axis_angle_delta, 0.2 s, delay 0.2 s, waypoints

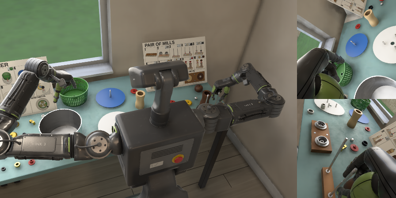R 317 -497 119, -14 18 -97, 50 86 9, 10, tips 15 29 124, 15 64 125, 6 43 74, -10 40 66, -22 39 60. L 383 290 298, 7 6 -100, -62 79 0, 72, tips 15 12 123, 16 -105 124, 6 -44 74, -10 -40 66, -21 -39 60. Base. Camera -544 293 1079, 68 -29 -67, -34 -94 6

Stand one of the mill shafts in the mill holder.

right position: 0.0 0.0 0.0; rotation: -0.40 0.89 0.20 0.6; gripper: 0.6; thumb: 0.0 0.6 0.0; index: 0.0 -0.5 0.0; middle: 0.0 0.0 0.0; ring: 0.0 0.0 0.0; little: 0.0 0.0 0.0
left position: 0.0 0.0 0.0; rotation: 0.03 0.90 0.43 0.4; gripper: 7.1; thumb: 0.0 0.0 0.0; index: 0.0 0.0 0.0; middle: 0.0 0.0 0.1; ring: 0.0 0.0 0.1; little: 0.0 0.0 0.0
base: 0.0 0.0 0.0
